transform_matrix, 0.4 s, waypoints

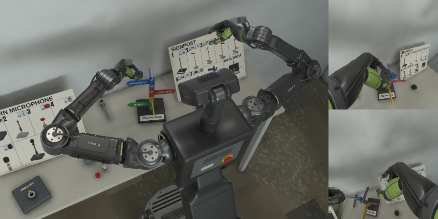R 382 -222 498, 33 70 -64, 90 -43 0, 26, tips 15 18 124, 15 76 126, 6 43 74, -10 40 66, -21 39 60. L 440 85 351, -11 -68 -73, -99 15 1, 19, tips 16 -23 124, 15 -68 125, 7 -45 64, -10 -43 56, -22 -42 51. Base. Camera -491 480 1590, 48 -28 -83, -44 -90 5
right matrix: 0.274 0.904 0.328 0.382 0.577 -0.427 0.696 -0.222 0.770 -0.001 -0.638 0.498; gripper: 0.026; thumb: 0.015 0.018 0.124; index: 0.015 0.076 0.126; middle: 0.006 0.043 0.074; ring: -0.010 0.040 0.066; little: -0.021 0.039 0.060
left matrix: -0.102 -0.989 -0.105 0.440 -0.718 0.147 -0.680 0.085 0.688 0.006 -0.726 0.351; gripper: 0.019; thumb: 0.016 -0.023 0.124; index: 0.015 -0.068 0.125; middle: 0.007 -0.045 0.064; ring: -0.010 -0.043 0.056; little: -0.022 -0.042 0.051
base: 0.000 0.000 0.000

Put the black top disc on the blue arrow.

right matrix: 0.273 0.905 0.328 0.382 0.577 -0.426 0.696 -0.222 0.770 -0.001 -0.638 0.498
left matrix: -0.173 -0.968 -0.179 0.461 -0.682 0.249 -0.688 0.055 0.711 0.003 -0.704 0.307; gripper: 0.004; thumb: 0.016 -0.031 0.123; index: 0.016 -0.060 0.123; middle: 0.007 -0.045 0.063; little: -0.022 -0.042 0.052
